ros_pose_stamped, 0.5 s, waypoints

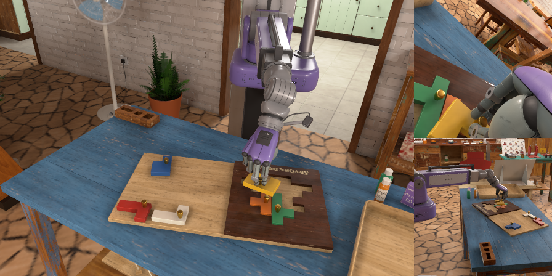R 688 17 92, -1 -1 -100, 95 -31 0, 6, tips 15 36 122, 24 54 121, 6 59 123, -8 29 66, -17 31 58. Camera 1398 -34 661, -83 -11 -54, -15 99 3
pose: {position: {x: 0.6881, y: 0.0171, z: 0.0924}, orientation: {x: 0.809, y: 0.588, z: -0.005, w: 0.002}}
gripper: {position: 0.0056}
thumb: {thumb_x: 0.0154, thumb_y: 0.0358, thumb_z: 0.1217}
index: {index_x: 0.0235, index_y: 0.0536, index_z: 0.1207}
middle: {middle_x: 0.0058, middle_y: 0.0593, middle_z: 0.1231}
ring: {ring_x: -0.0079, ring_y: 0.0291, ring_z: 0.0657}
little: {little_x: -0.0168, little_y: 0.0308, little_z: 0.0580}

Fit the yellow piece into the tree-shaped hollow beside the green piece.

pose: {position: {x: 0.6788, y: 0.0688, z: 0.0926}, orientation: {x: 0.970, y: 0.242, z: -0.011, w: 0.008}}
gripper: {position: 0.0000}
thumb: {thumb_x: 0.0147, thumb_y: 0.0419, thumb_z: 0.1197}
index: {index_x: 0.0231, index_y: 0.0520, index_z: 0.1202}
middle: {middle_x: 0.0060, middle_y: 0.0542, middle_z: 0.1210}
ring: {ring_x: -0.0083, ring_y: 0.0295, ring_z: 0.0642}
little: {little_x: -0.0165, little_y: 0.0309, little_z: 0.0591}
